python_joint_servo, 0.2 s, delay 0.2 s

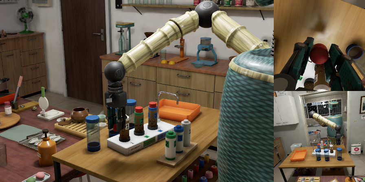R joints 119 7 60 101 118 62 -29, 646 163 1054, 0 -1 -100, 95 30 -1, 34. Torso joints 711. Base. Camera -454 936 1616, 74 -60 -29, -63 -78 -1
arm.servo_j([2.082, 0.120, 1.044, 1.758, 2.052, 1.087, -0.503])
arm.gripper.move(0.034)
torso.move(0.711)
base.move(0.000, 0.000, 0.000)

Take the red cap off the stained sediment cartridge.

arm.servo_j([1.991, 0.042, 0.980, 1.759, 1.957, 0.976, -0.412])
arm.gripper.move(0.024)
